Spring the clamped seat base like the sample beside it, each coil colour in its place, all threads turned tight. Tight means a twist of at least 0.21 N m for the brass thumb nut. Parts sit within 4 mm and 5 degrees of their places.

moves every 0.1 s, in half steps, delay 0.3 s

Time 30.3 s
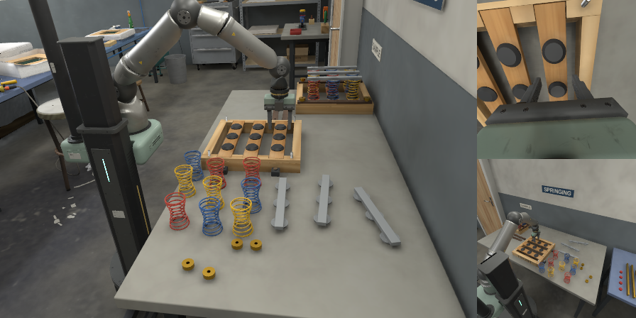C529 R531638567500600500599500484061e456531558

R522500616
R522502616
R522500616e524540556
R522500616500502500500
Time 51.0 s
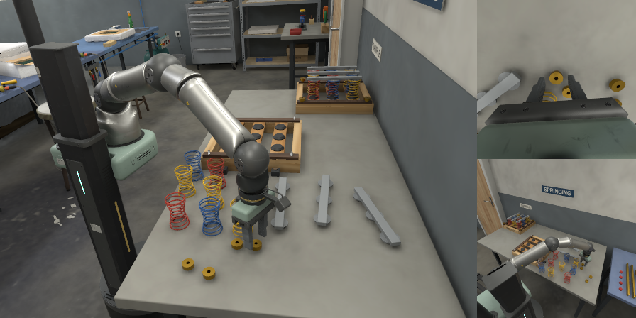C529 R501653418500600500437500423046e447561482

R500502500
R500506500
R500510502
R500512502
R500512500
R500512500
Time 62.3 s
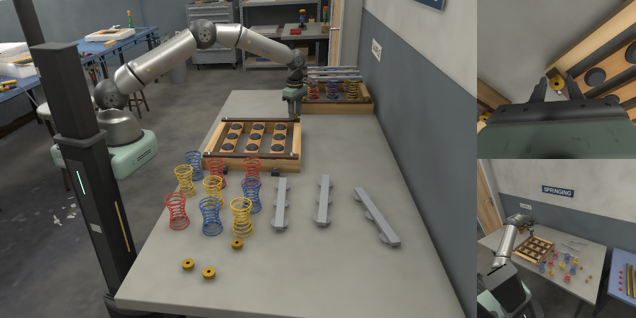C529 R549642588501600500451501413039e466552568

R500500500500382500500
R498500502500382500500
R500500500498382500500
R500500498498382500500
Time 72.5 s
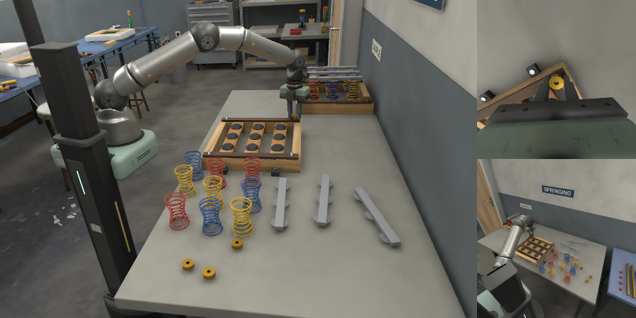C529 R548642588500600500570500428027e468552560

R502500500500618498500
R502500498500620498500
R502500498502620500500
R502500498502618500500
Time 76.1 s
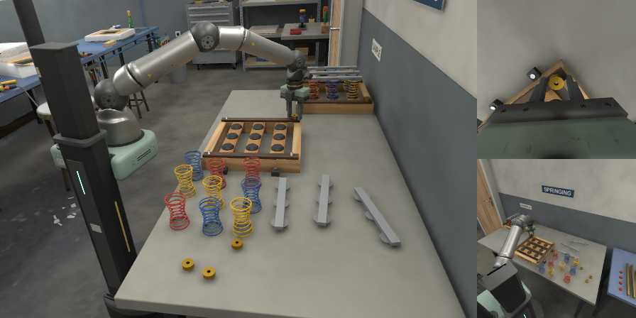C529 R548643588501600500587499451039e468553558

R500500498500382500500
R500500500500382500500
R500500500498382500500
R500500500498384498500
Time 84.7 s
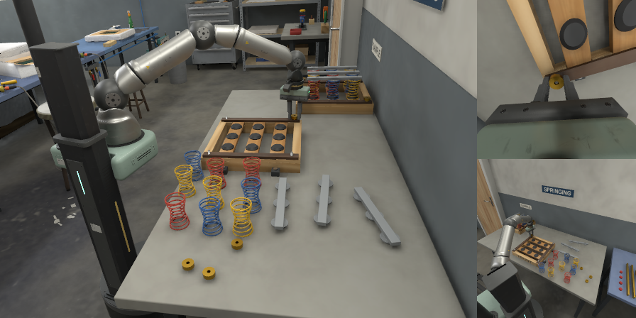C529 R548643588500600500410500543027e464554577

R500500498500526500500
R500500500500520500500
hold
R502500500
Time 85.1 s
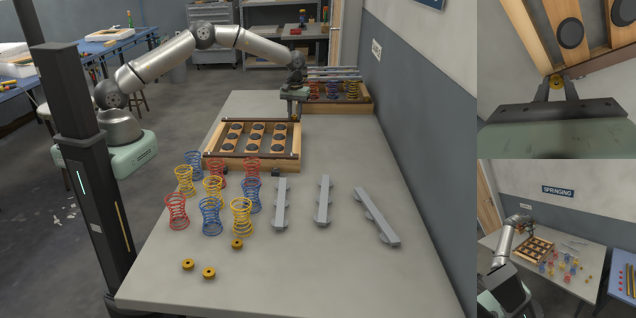C529 R548643588500600501413500550028e464554577

hold
R502500500500502500518
hold
hold
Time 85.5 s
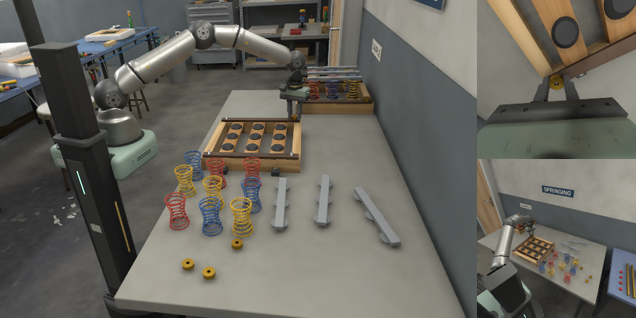C529 R548643588500600501416500554028e464554577

hold
R500498500
R498486498
R495470491
R488452470500498500500
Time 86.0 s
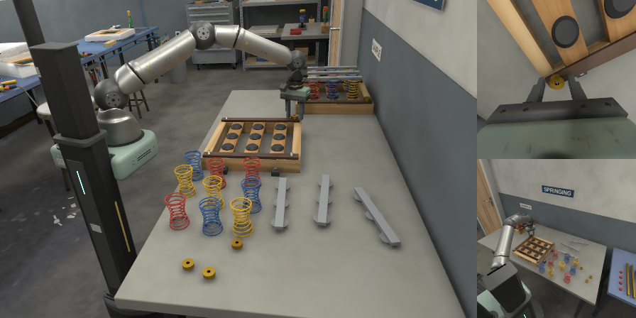C529 R548643588500600501417500555046e464554577

R482442445500496500500
R474454415500496500500
R466478396500494500500
R461492389500492500500
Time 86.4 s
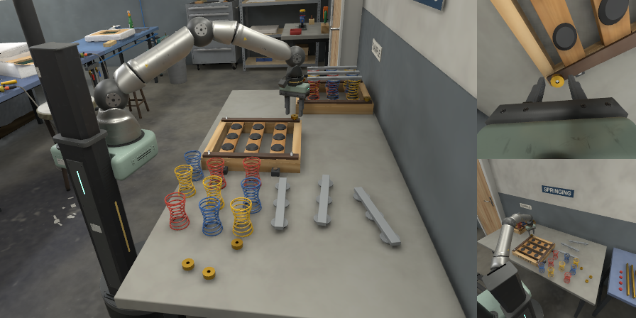C529 R547635584500600501416500554046e460546574

R459498387500492500500
R460500385500490502500
R460500385500488502500
R460500385498486500500e484470441
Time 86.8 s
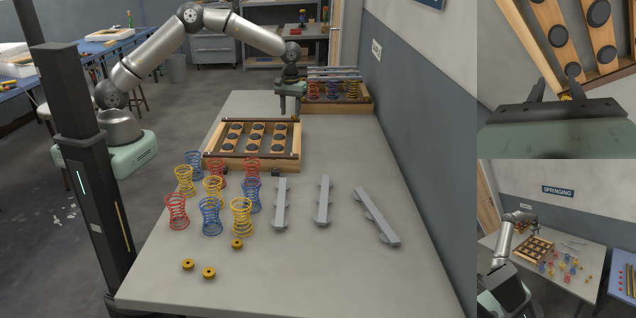C529 R539630561501600501413500550046e455534564

R460500385498486500500
R462498386500484500500
R462500386500482500500
R462500386500482500500
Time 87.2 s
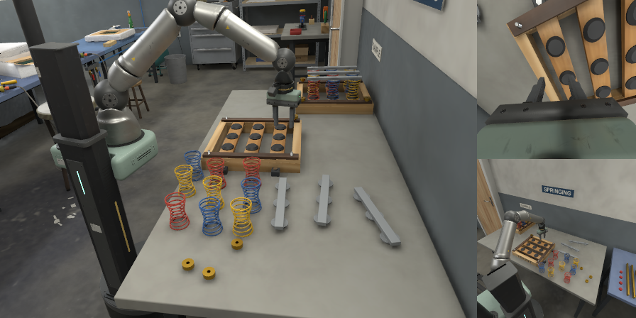C529 R530631536501600500409500541046e452528552

R459500387500480502500
R460500385500478502500
R460500385500478500500
R462500386498480500500
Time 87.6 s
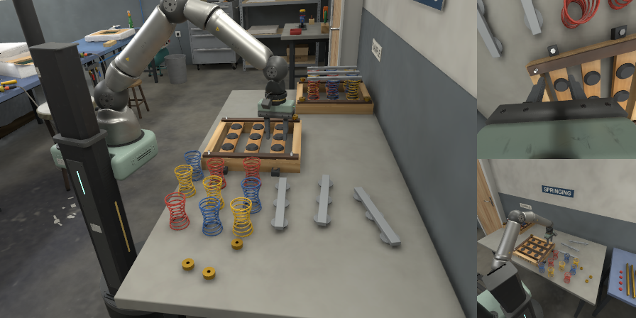C529 R521630510500600501404500529046e449525539

R462500386498482500500
R462500386500482500500e489508434
R460500385500484500500e487512432
R460500385500486500500
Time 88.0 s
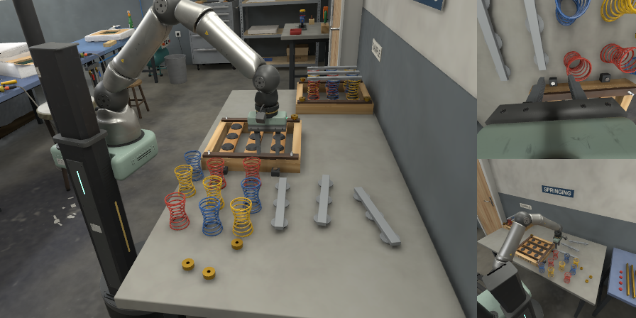C529 R513630485500600500401500513046e448526526

R462500386500486500500
R460500385500488500500
R461500387498490500500
R461502387498492500500
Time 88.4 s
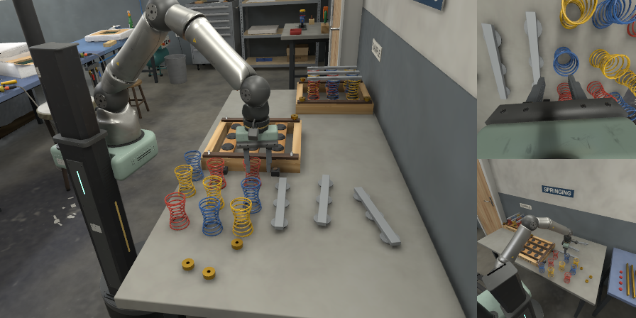C529 R504630460500600500400500501046e445530512

R463506390500492500500
R467522406500494500500
R474544428500496500500
R484564453
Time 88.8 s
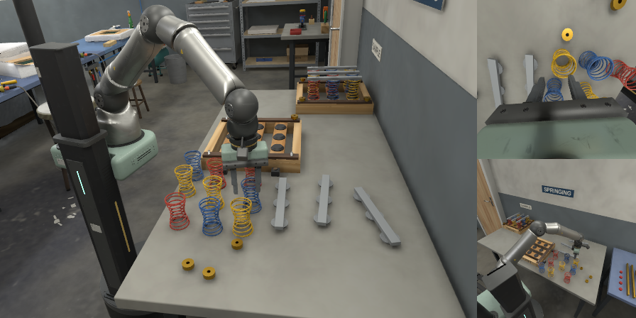C529 R495631435500600500400500493046e443537497

R492576473498498500500
R497570490
R498554498
R500536500
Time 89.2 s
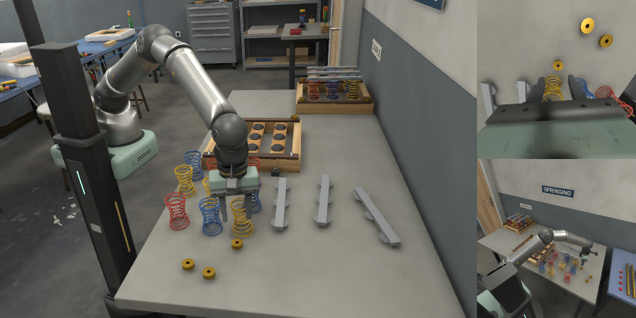C529 R490642421500600501400500490046e444547488

R500522500
R500510500
hold
hold
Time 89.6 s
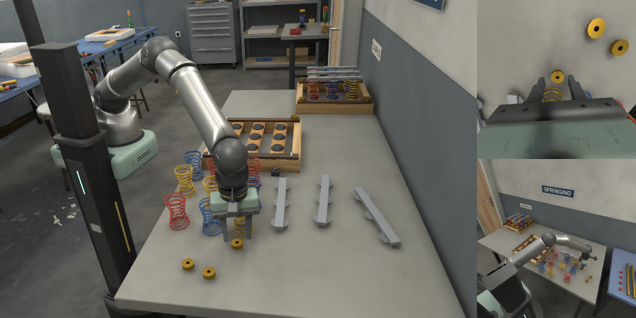C529 R490652420500600500401500490046e445552486

hold
R498502500
R498506502
R498508502502500500500
R498510502
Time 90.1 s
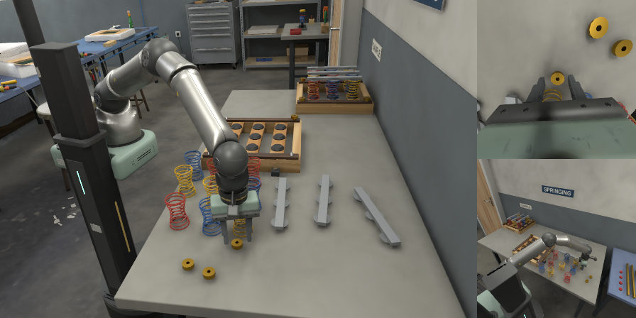C529 R490653420500600500401500490046e446552486

R498510500
R500510502
R500510500
R500510500
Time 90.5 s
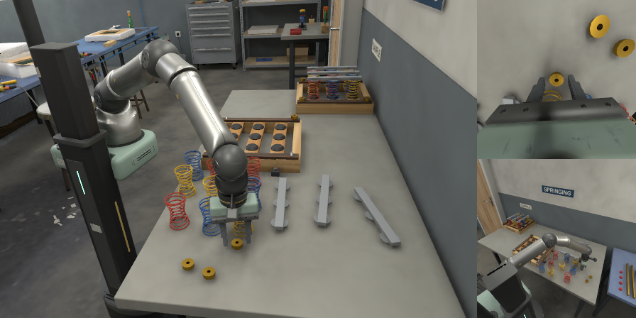C529 R489655420500600501401500490046e446553486

R500508500
hold
hold
R500500500500502500460
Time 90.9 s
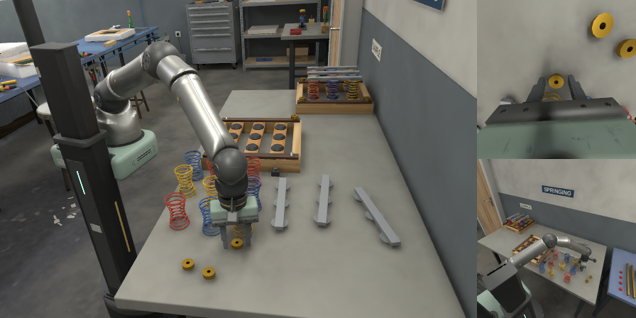C529 R489657420500600501401500490046e446554485

R500500500500502500460
R500500500500500500467
hold
hold
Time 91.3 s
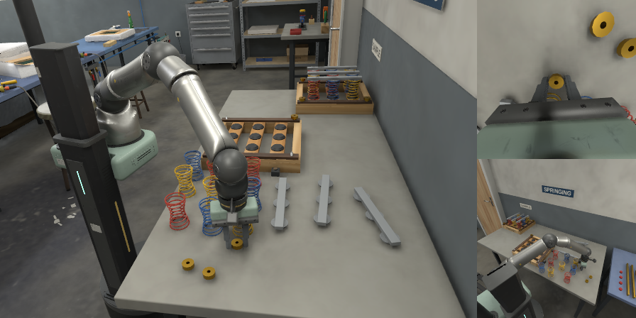C529 R489657420500600501400500491028e446554485

hold
R500486500e492490499
R500468500
R500438500
R502416502500498500500
R500406512500488500500
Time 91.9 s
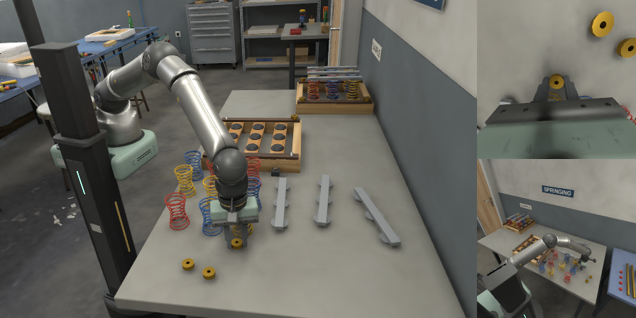C529 R489654420500600501400500490028e445552486

R498412528500474500500
R496434554500450500500
R495460576500428500500
R495484594500416500500
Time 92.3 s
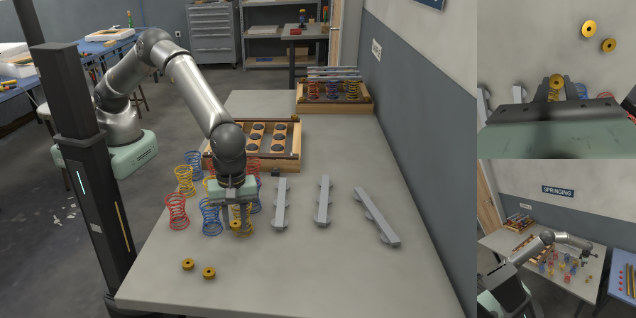C529 R489638422500600500401500484028e441541491

R493496606502408502500
R493500610502406502500
R493500610500406500500e463452535
R493498610500406500500e461456533
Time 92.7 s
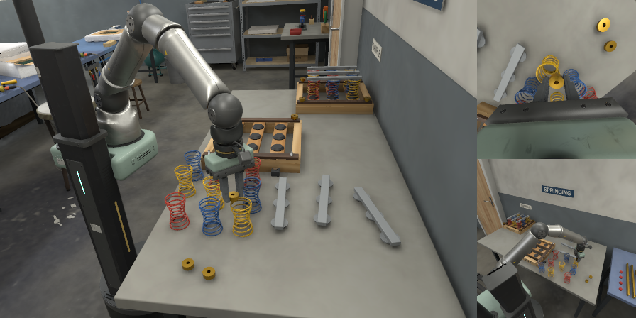C529 R488630440500600500425500434028e435527501

R493498610500406500500
R493500610502406500500
R493500610502406500500
R493500608500406500500
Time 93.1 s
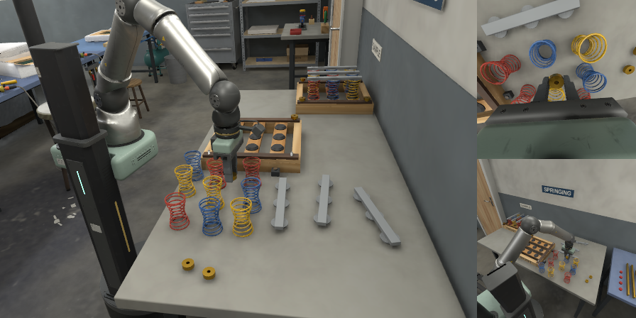C529 R487630464500600500487500401028e427517509

R494500610500406500500
R494500610500406500500
R493498608500406502500
R493498610500406502500e485488520
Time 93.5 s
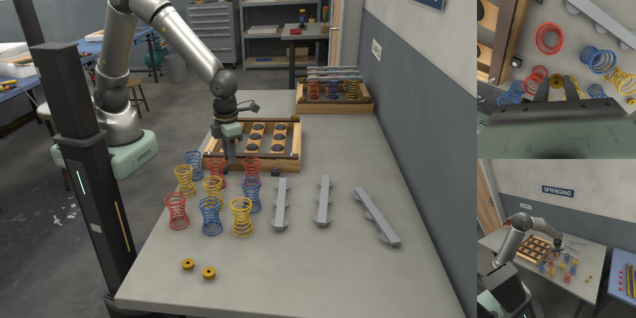C529 R485630489500600499557499417028e422511516

R493500610502406500500
R493500608502406500500
R493500610502406500500
R493500610500406500500
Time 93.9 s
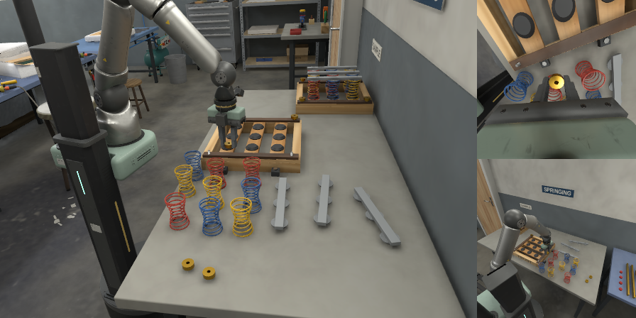C529 R483630513500600499597500476028e419509521

R493500608500406500500
R494500610502406500500
R494500610502406500500
R493500610500406500500e527510506
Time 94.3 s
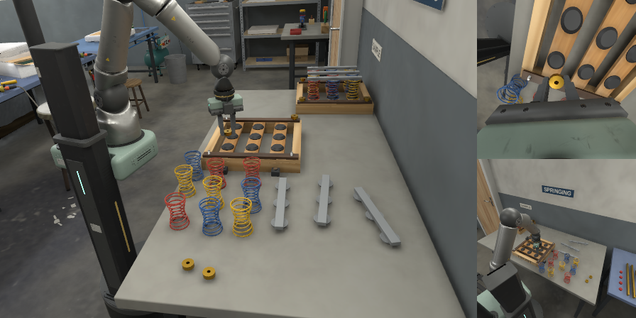C529 R482630537500600499589500546028e419507526

R493500610500408500500
R493500610502406500500
R493500610502406500500
R495502608500408500500
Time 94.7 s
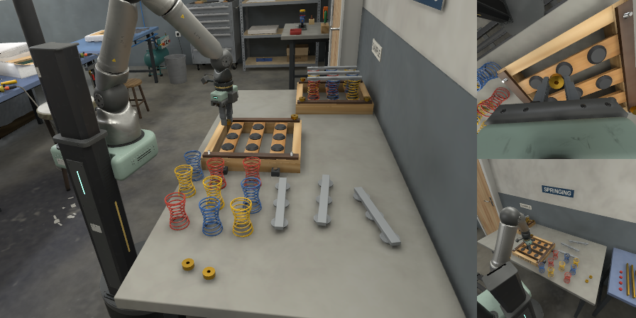C529 R480630561501600499536501593028e425510528

R494508602500408500500
R494522588502412500500
R496534570502422500500
R497532548500444500500
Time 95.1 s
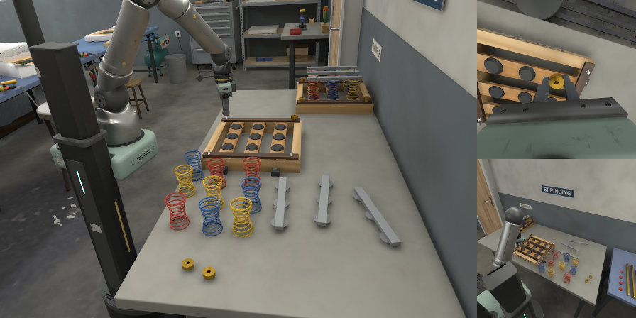C529 R479631585501600499466501594028e436515532

R498522530500466500500
R498510512
R500504502502496500500
hold
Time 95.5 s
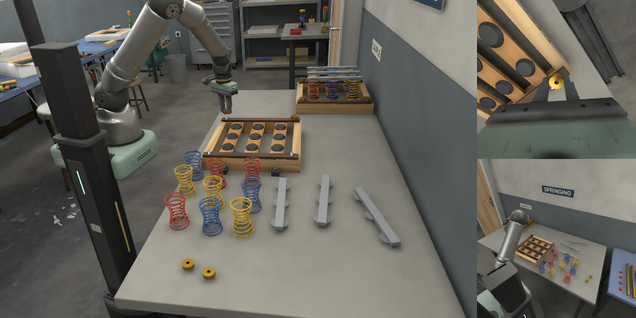C529 R478637599500600500424500565028e447523535

hold
hold
R500502498498494500500
R500508498498486498500
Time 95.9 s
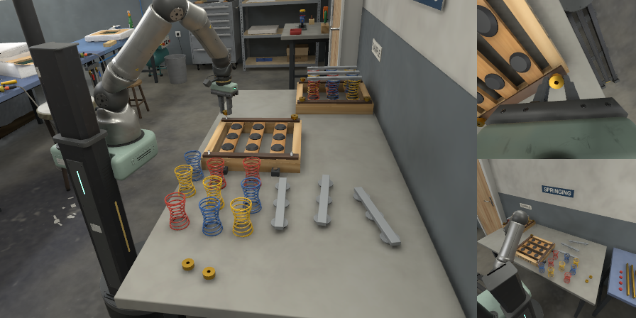C529 R478638600500600501421500561028e447524535

R500510500500486498500
R500510500500490500500
R500510500
R500510500
